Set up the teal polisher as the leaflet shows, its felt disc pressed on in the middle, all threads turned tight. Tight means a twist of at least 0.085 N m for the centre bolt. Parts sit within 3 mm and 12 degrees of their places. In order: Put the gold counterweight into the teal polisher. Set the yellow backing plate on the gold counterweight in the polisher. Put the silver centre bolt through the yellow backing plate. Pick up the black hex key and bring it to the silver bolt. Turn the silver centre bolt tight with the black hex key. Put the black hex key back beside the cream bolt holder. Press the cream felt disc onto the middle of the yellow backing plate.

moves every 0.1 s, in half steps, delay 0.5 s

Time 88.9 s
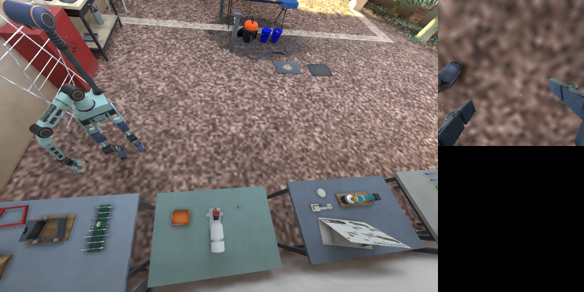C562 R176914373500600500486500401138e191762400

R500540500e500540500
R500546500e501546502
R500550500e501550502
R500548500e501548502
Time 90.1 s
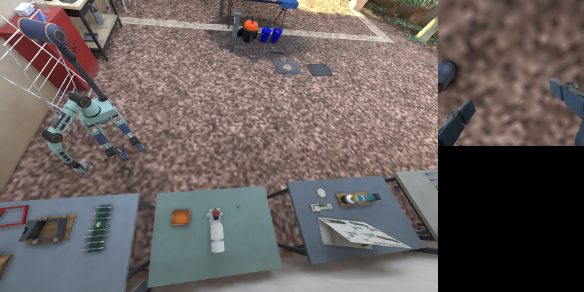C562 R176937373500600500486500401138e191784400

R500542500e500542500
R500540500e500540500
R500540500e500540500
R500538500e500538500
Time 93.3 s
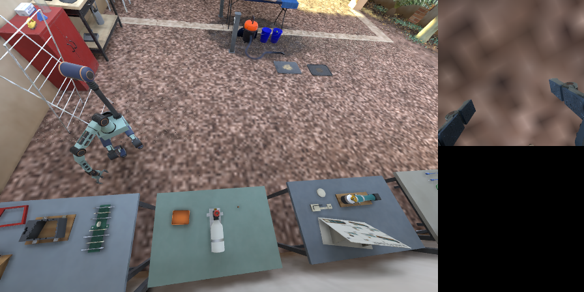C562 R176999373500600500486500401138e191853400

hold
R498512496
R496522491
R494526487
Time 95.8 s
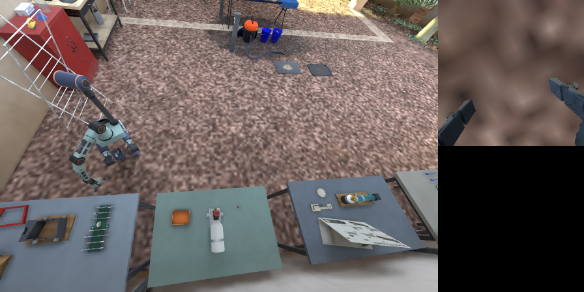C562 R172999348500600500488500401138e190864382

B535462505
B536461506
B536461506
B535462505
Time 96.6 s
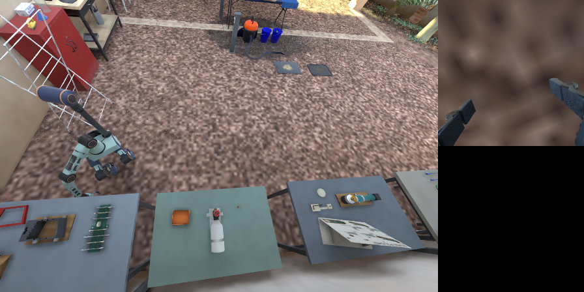C562 R169999304500600500491500400138e186864339

B531466505
B530467505
B529468505
B527471504
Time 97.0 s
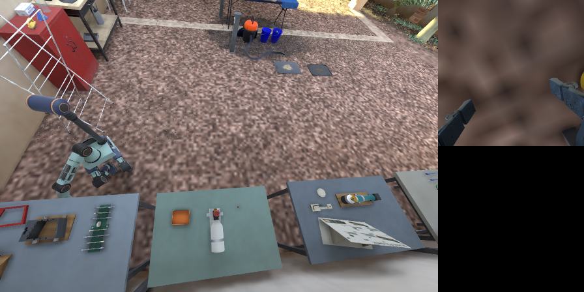C562 R168999281500600500492500400138e184864316

B524473503
B522475503
B519479503
B517482503
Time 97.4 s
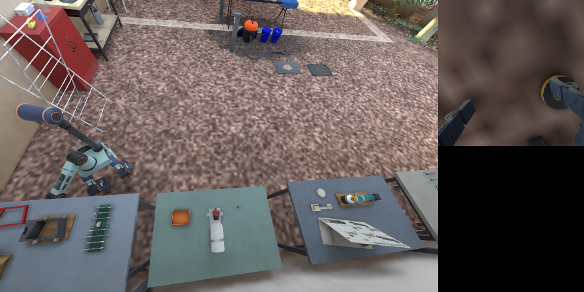C562 R168999260500600500494500400138e183864295

B514484502
B512487502
B509491501
B506494501
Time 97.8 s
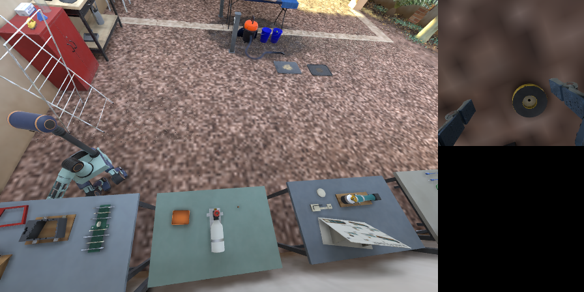C562 R167999244500600500495500400138e182864279

hold
hold
hold
hold
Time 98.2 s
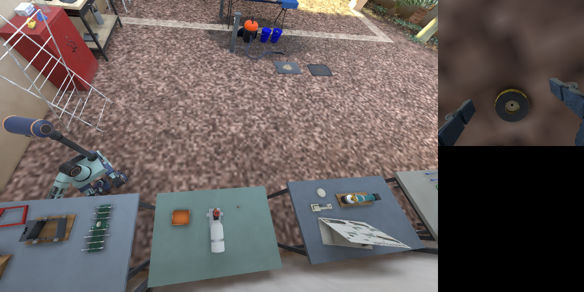C562 R167999235500600500496500400138e182864269

hold
R487502506500500500467
R475506512
R469508515
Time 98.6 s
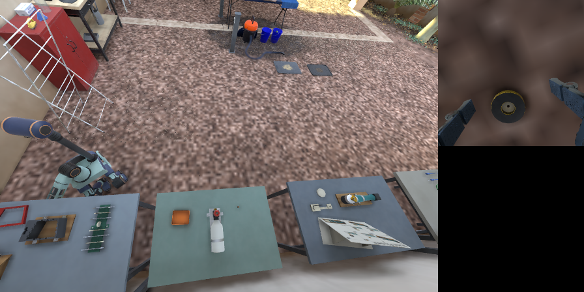C562 R167999234500600500496500400138e182864267

R471510514
R470512512
R475518512
R482522509
R491524504
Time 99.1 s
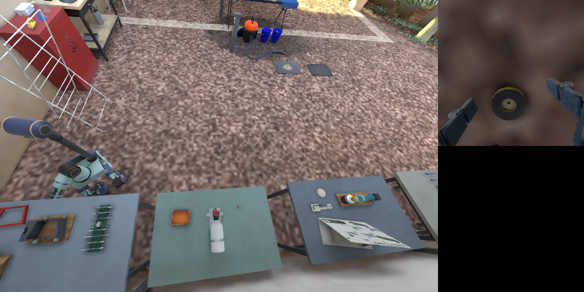C562 R165999235500600500496500400127e180865268

R496516502
hold
R499500498498500501500
hold
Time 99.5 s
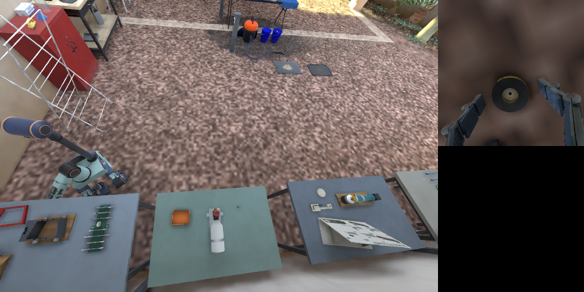C562 R159999238500600500496500400105e176869271

hold
R500498500500500500461
hold
hold
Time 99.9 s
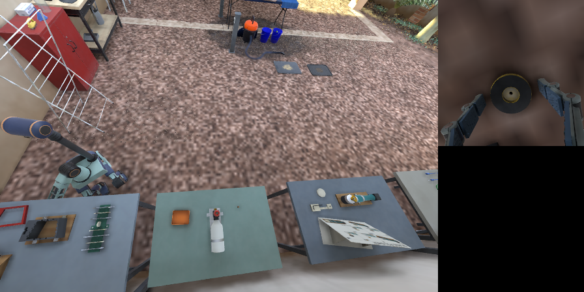C562 R157999239500600500496500400105e176873274

hold
hold
hold
hold
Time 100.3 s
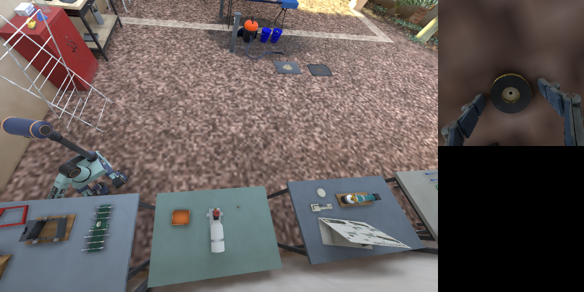C562 R157999239500600500496500400103e176873273

R500502500500500500492
hold
hold
hold
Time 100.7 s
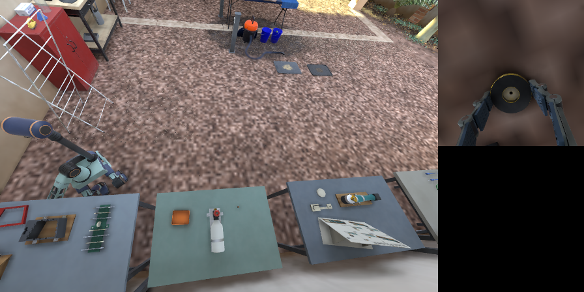C562 R157999239500600500496500400073e176872273

hold
R509486496
R518472491
R528468484
R534476483
R535480481
R531484485
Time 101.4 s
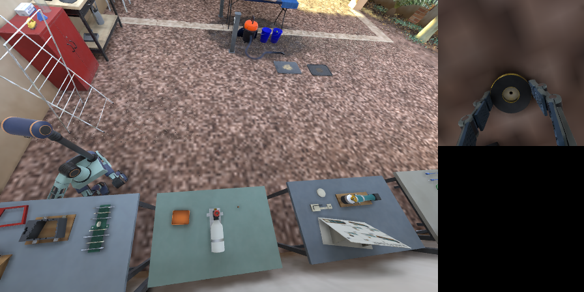C562 R157999239500600500496500400073e176873273

R518492491
R507498496
hold
hold
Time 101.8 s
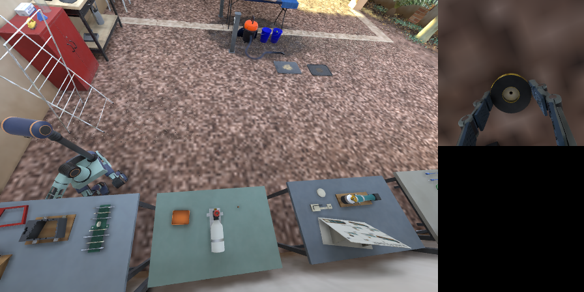C562 R164999235500600500496500400073e179865269

hold
B500502501
B500504504
B501507507
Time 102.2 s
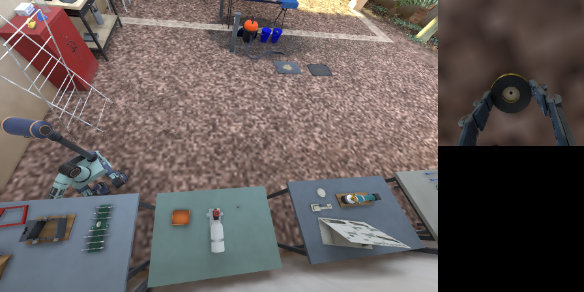C562 R167999234500600500496500400073e182863266

B501509510
B502512513
B502515515
B502518518
B502520521
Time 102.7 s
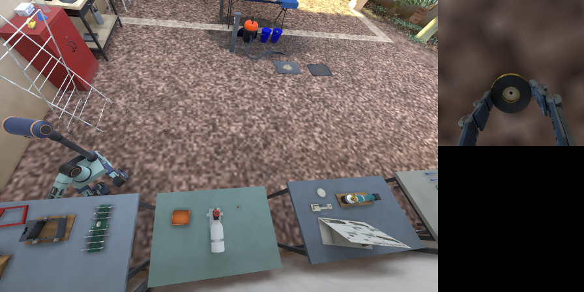C562 R169999234500600500497500400073e183863267

B502522523
B502524525
B503527527
B503529530
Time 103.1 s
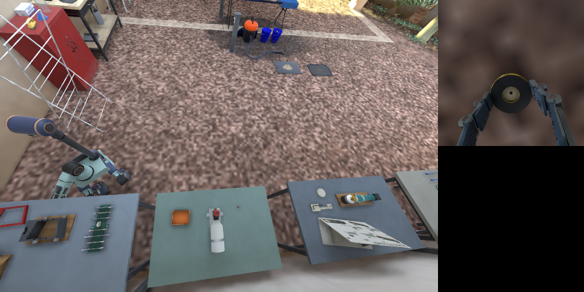C562 R178999236500600500501500400073e190863269

B503531532
B503532534
B503534535
B503535536
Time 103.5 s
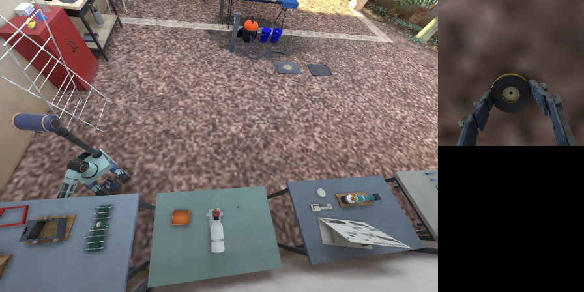C562 R195999240500600500508500400073e203863274

B504536538
B504537539
B504539540
B503539540
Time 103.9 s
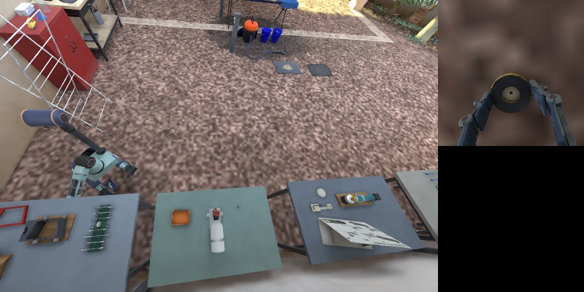C562 R216999248500600500518500402073e221863282

B503539541
B504540541
B504541542
B504540542
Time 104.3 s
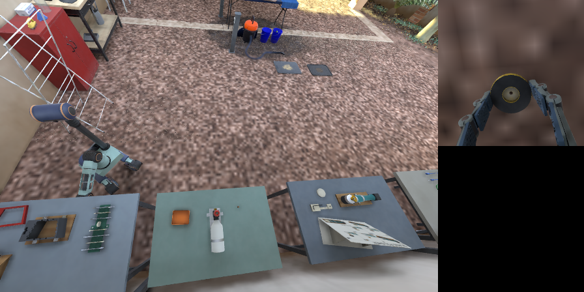C562 R241999260500600500529500404073e242863294

B503539540
B503538539
B503539540
B504538540
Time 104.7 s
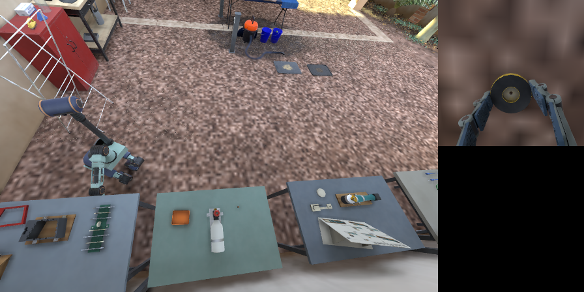C562 R266999276500600500541500409073e262863309

B504536538
B503535537
B503534535
B503532533
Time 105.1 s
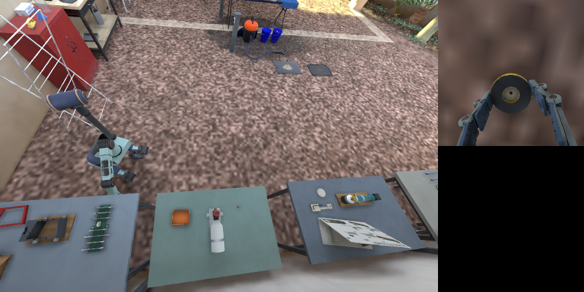C562 R288999294500600500552500414073e280863327

B503530531
B503529530
B503526527
B503524525
